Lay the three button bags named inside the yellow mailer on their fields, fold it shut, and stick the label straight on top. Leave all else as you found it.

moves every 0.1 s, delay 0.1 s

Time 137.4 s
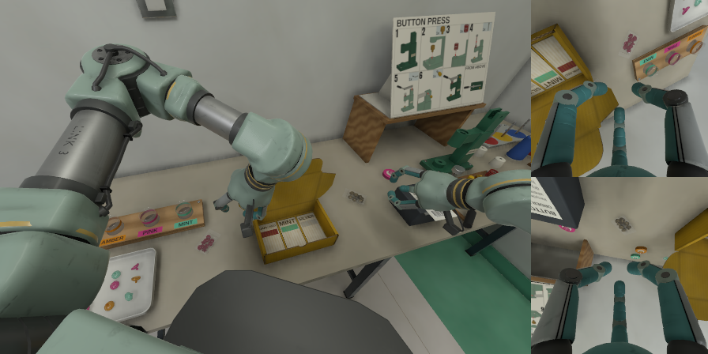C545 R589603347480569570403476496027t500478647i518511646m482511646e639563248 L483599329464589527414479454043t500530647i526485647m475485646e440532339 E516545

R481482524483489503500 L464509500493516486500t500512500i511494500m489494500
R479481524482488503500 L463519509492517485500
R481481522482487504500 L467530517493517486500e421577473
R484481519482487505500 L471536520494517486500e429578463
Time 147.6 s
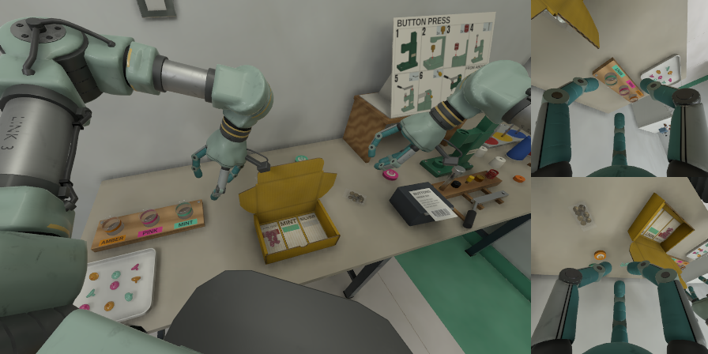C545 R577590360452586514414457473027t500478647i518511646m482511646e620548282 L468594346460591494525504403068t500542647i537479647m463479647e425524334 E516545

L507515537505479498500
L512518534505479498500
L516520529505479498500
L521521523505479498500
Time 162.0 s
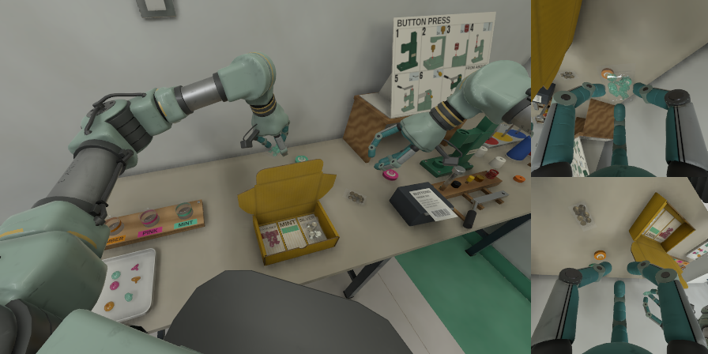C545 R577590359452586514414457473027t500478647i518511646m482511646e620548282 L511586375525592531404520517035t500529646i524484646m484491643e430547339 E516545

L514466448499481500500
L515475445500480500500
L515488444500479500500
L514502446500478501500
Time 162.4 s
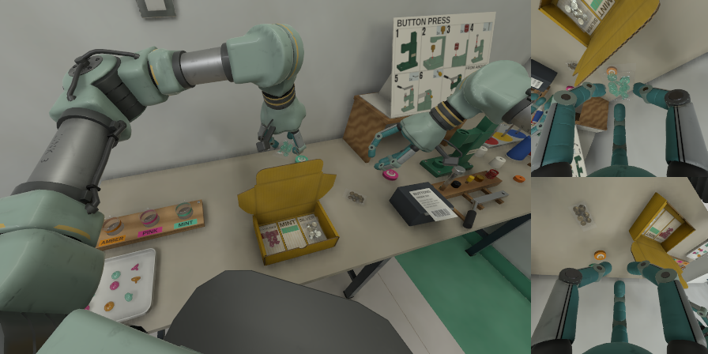C545 R577590359452586514414457473027t500478647i518511646m482511646e620548282 L516575357516592536402520494035t500530646i524484646m484491643e438528338 E516545

L512517452500477500500
L510530460501477500500
L508543469501478500500i494510497
L506552476501479500500e538515504
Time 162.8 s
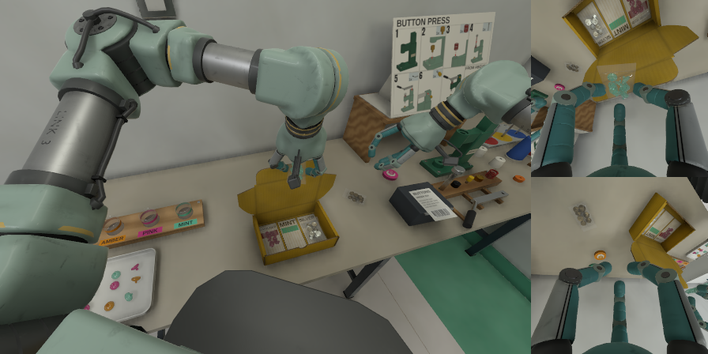C545 R577590360452586514414457473027t500478647i518511646m482511646e620548283 L519580342507592540406520471035t500530646i524484646m484491643e448520336 E516545

L503558484501480499500
L501561490501481499500
L500561496501483499500
L499560499500485500500e521544506
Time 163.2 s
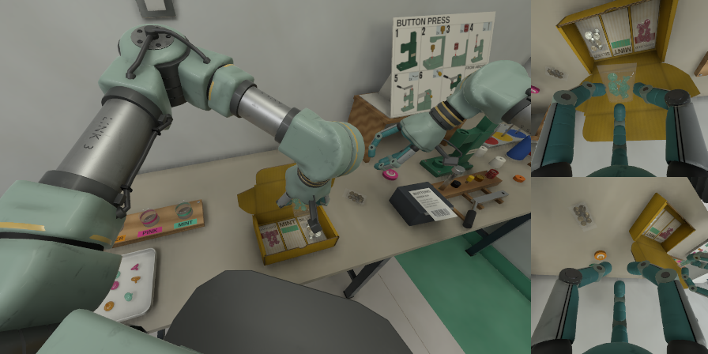C545 R577590360452586514414457473027t500478647i518511646m482511646e620548283 L521601335496591542417520448036t500530646i525485646m484491643e462526337 E516545

L499555501500487499500e515545505
L498547501500490499500e509542504
L498530501
hold
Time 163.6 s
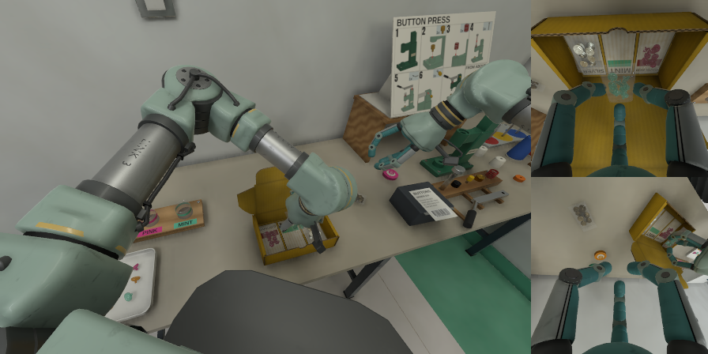C545 R577590359452586514414457473027t500478647i518511646m482511646e620548282 L521621336490591541427521435036t500530646i525485646m484491643e468541339 E516545

Li495510497
hold
hold
L498512501
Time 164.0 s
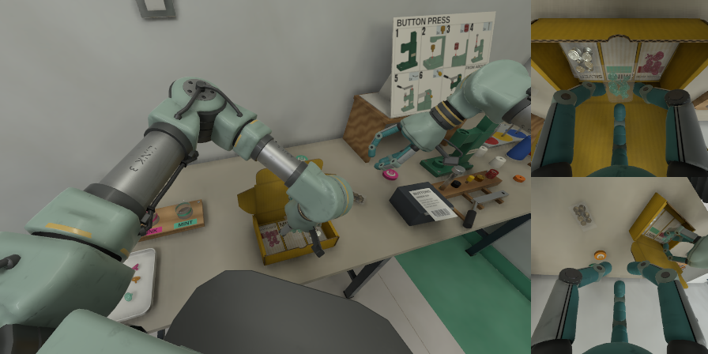C545 R577590359452586514414457473027t500478647i518511646m482511646e620548282 L521625336489591541428521434036t500530646i525485646m484491643e469544339 E516545

L498526503
L497535504
L497533504
L498526502
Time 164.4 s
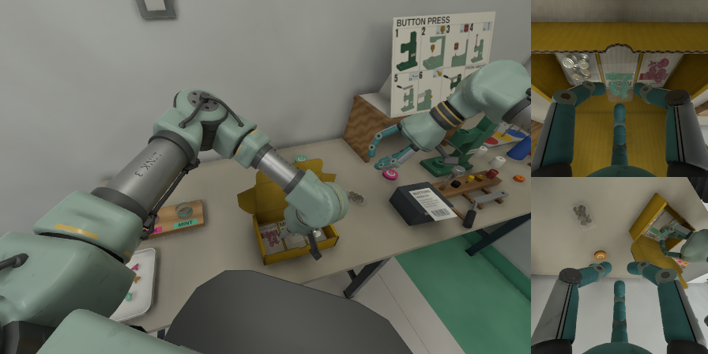C545 R577590360452586514414457473027t500478647i518511646m482511646e620548282 L520633337489591540428521433036t500530646i526485646m484491643e469550339 E516545

L498518501t500494498i495507498
L499509500t500498499i498502499
Lt500501500i501500500m499500500
L499500499t500502500i502499500m498499500
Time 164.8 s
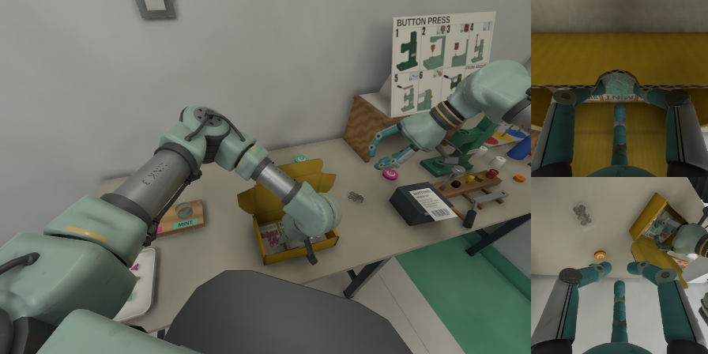C545 R577590359452586514414457473027t500478647i518511646m482511646e620548282 L520641338489591541428521434037t500530646i526484646m484491643e468557339 E516545

Lt500504500i503499500m497498500
Lt500505500i503499500m496497500
Lt500509501i506498500m489493502
Lt500510502i507497501m488493503
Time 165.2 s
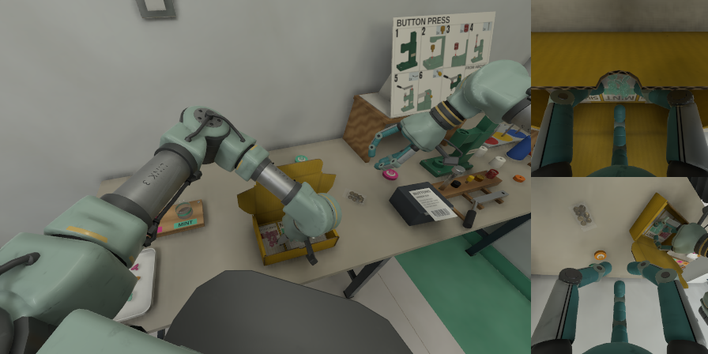C545 R577590360452586514414457473027t500478647i518511646m482511646e620548283 L520641338489591541428521434042t500532645i528483646m481489643e468557339 E516545

Lt500510502i508497501m490494503
Lt500509502i507497501m494497502
L498499499t500509502i507497501m497498501
L499488497t500509501i506496501
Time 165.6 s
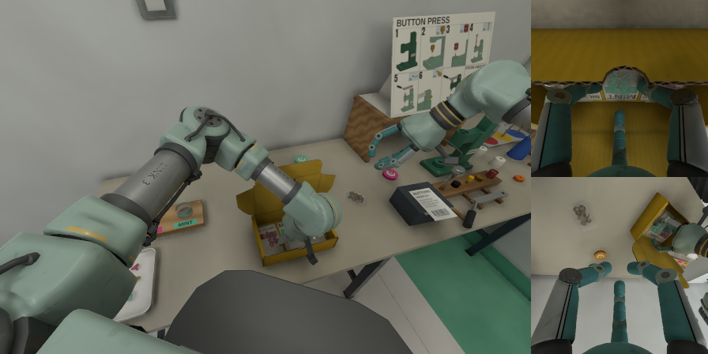C545 R577590360452586514414457473027t500478647i518511646m482511646e620548283 L520640338489591541428521434058t500537646i533482646m469482646e468557340 E516545

L500473495500501500500t500500501i499500501m503502500
L501453493500504500500t500488500i490505500m510506500e497465501
L500441491500508499500i489506500m510506500e492458500
L498435491500514499500t500487499i489506499m510506500e481458501
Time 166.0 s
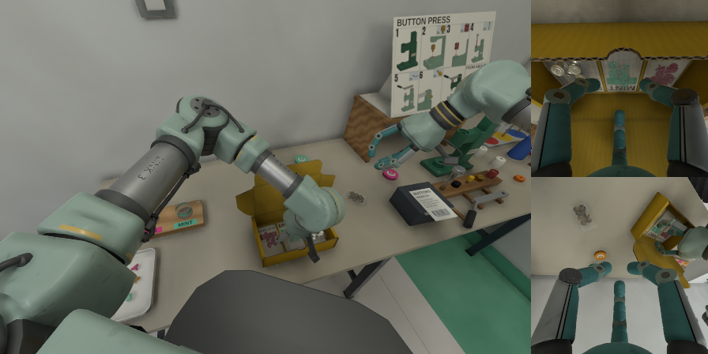C545 R576590359452586514414457473027t500478647i518511646m482511646e620548282 L520630336491591540426521436051t500535647i530483647m474485647e467546339 E516545

L496436493499519498500t500491500i490506500m505503500e472461500
L495438497498522498500t500494500i495503500m503502500e464467500
L495442500498522498500t500495500i496502500e460474500
L494445503498523498500t500496498i496502498m505503498
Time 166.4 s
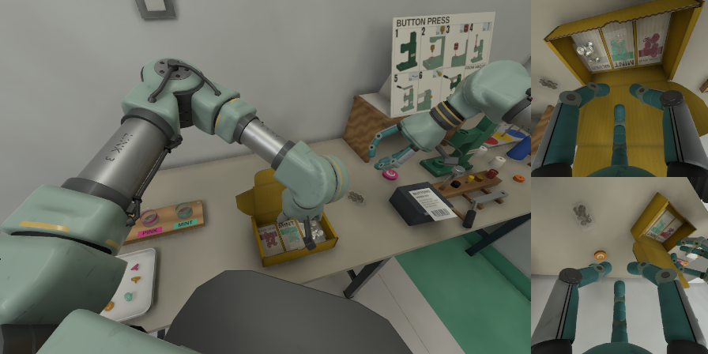C545 R577590360452586514414457473027t500478647i518511646m482511646e620548283 L520607334502592540414522454031t500524647i521488647m481489647e456532339 E516545

L493447507498523497500t500499500i499500500m501500500
L492451512498523497500t500500501i499500500
L491456515498523497500t500500501
L490461519498523497500
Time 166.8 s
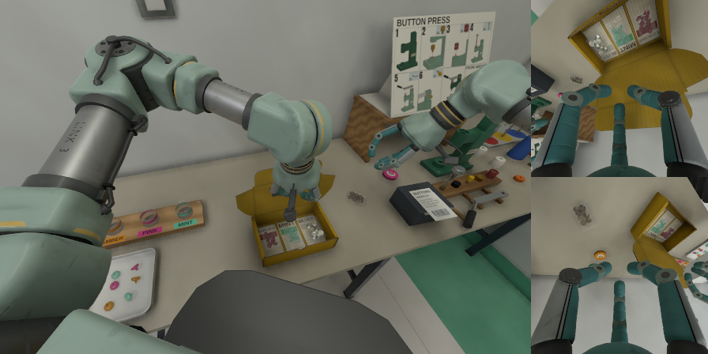C545 R577590360452586514414457473027t500478647i518511646m482511646e620548283 L518589337516592535405524480027t500522647i519489646m482490646e440528338 E516545

L489467521498523497500
L489475525498523497500
L488482527498523496500e472527499
L488490530498523496500e476533500
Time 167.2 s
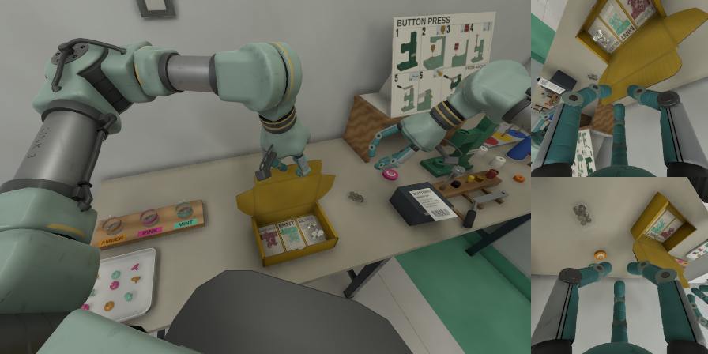C545 R577590360452586514414457473027t500478647i518511646m482511646e620548282 L515578345529592525404528507026t500521647i518489646m482489647e428533337 E516545

L487496532498523496500
L487503534499523496500
L486508535499522496500
L486513536499522495500
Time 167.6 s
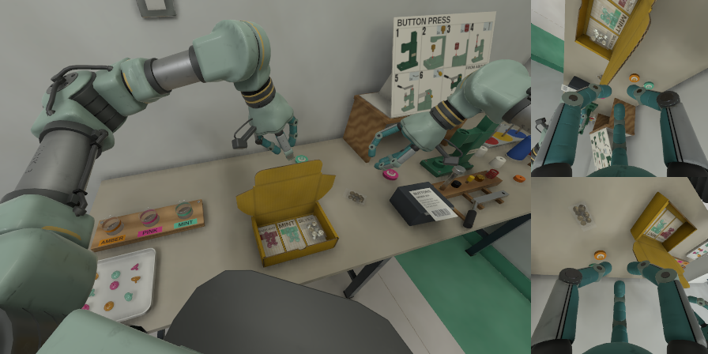C545 R577590360452586514414457473027t500478647i518511646m482511646e620548282 L512576355538591515410533529026t500521647i518489646m482489647e423542337 E516545

L486516537499523495500
L486519539498523495500
L487520539498523496500
L487521538499522496500
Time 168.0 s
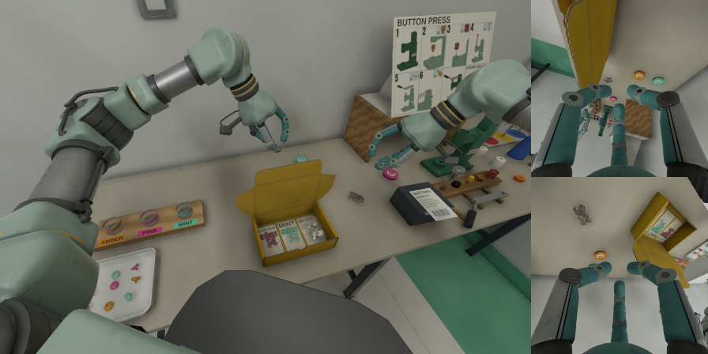C545 R577590359452587514414457473027t500478647i518511646m482511646e620548282 L507582369545589500424539552026t500521647i518489646m482489647e421553337 E516545

L489520533499519496500
L492514521500513497500
L496506509
hold
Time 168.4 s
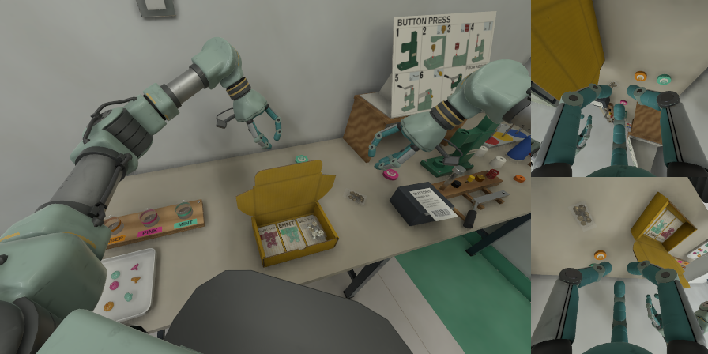C545 R577590359452587514414457473027t500478647i518511646m482511646e620548282 L503590381548586486441544568026t500521647i518489646m482489647e429558338 E516545

hold
hold
B500499501
B498495507
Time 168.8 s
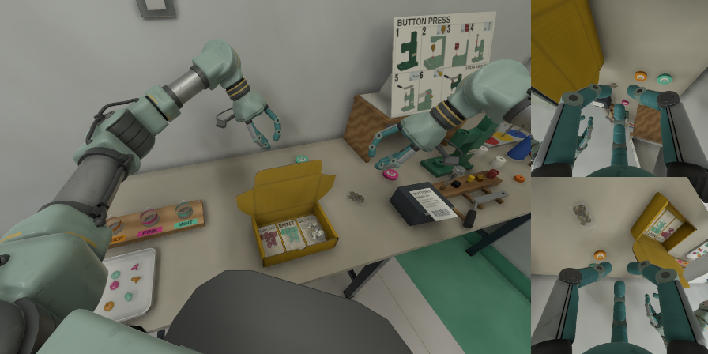C545 R577590359452587514414457473027t500478647i518511646m482511646e620548282 L503590381548587486442543569026t500521647i518489646m482489647e429558339 E516545

B495485520
B491474535
B488463548
B486455558
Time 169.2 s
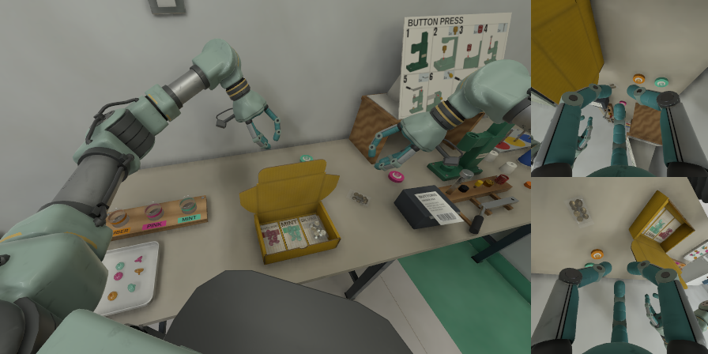C546 R577590359452587514414457473027t500478647i518511646m482511646e622548281 L503590381548586486442544568026t500521647i518489646m482489647e430558337 E516545

B485449567
B484445572
B484444574
B484444573
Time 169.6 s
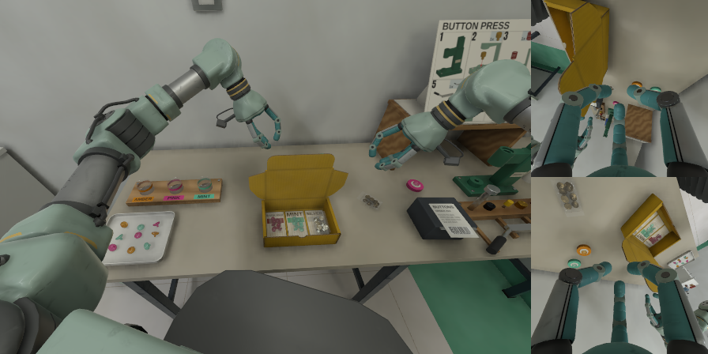C545 R577590360452586514414457473027t500478647i518511646m482511646e621548284 L503590381548587487442543569026t500521647i518489646m482489647e428558335 E516545

B485447570
B486453563
B488460553
B491469541
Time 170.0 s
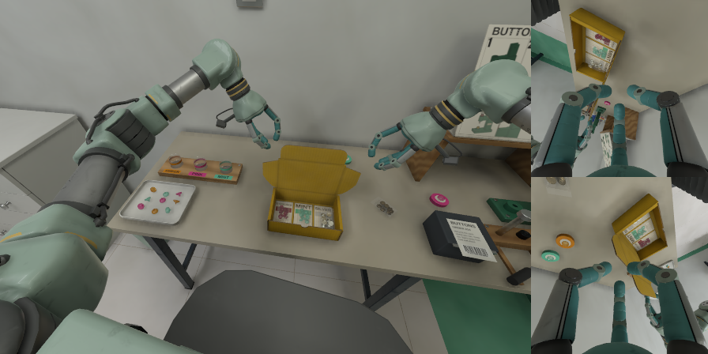C545 R576590360452586514414457473027t500478647i518511646m482511646e620548283 L503590382548587487441543569026t500521647i518489646m482489647e428558339 E516545

B494480528
B497491513
hold
hold
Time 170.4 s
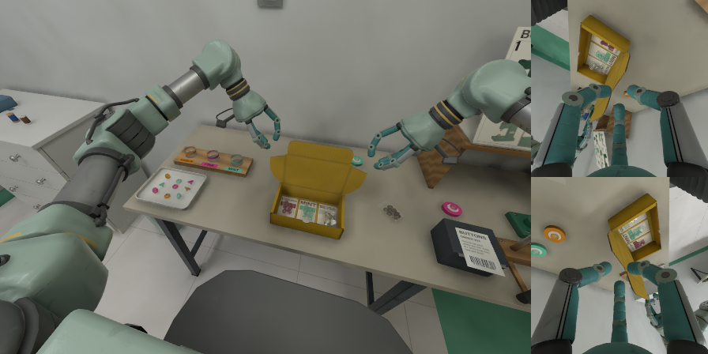C545 R576590360452586514414456473027t500478647i518511646m482511646e619548283 L502590382548587487441543569026t500521647i518489646m482489647e427558339 E516545

hold
hold
hold
hold
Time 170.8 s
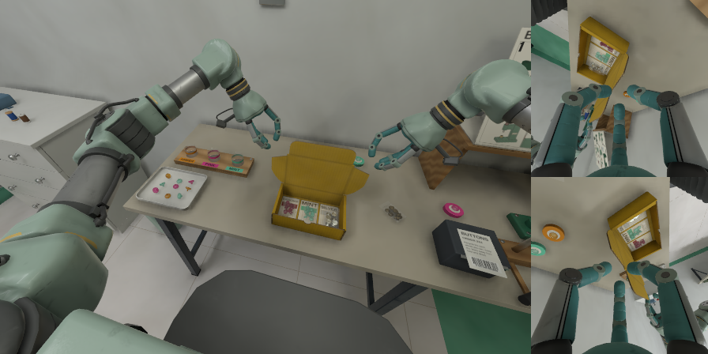C545 R577590359452587514414457473027t500478647i518511646m482511646e621548282 L503590381548587487441543569026t500521647i518489646m482489647e429558339 E516545

hold
hold
R494509504499499500500 L505510498499499500500
R489520508498498500500 L512521497
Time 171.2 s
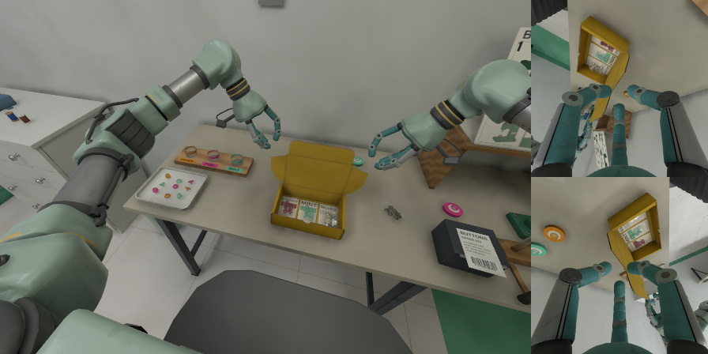C545 R577590359452586514414457473027t500478647i518511646m482511646e620548283 L503590381548587487441543569026t500521647i518489646m482489647e429559339 E516545

R484531510 L518531496498499500500
R482533509499499500500 L519533496
R484529505 L517528495
R487521502 L513521495
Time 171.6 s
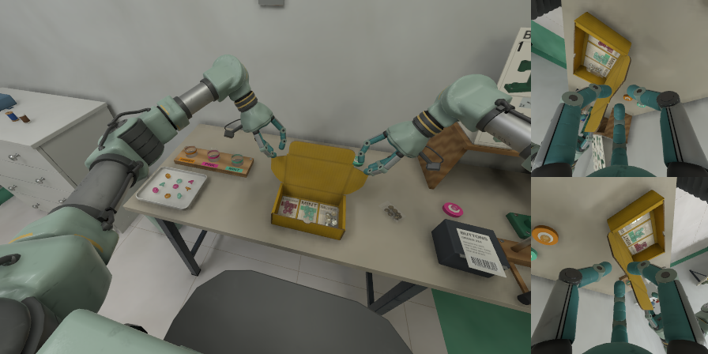C545 R572599363451587511415456472027t500478647i518511646m482511646e616553287 L508599381548586485441545567026t500521647i518489646m482489647e432564339 E516545

R492511500 L507511495
hold
hold
Rt500505500i497498500m503498500 Lt500495500i497502500m503502500
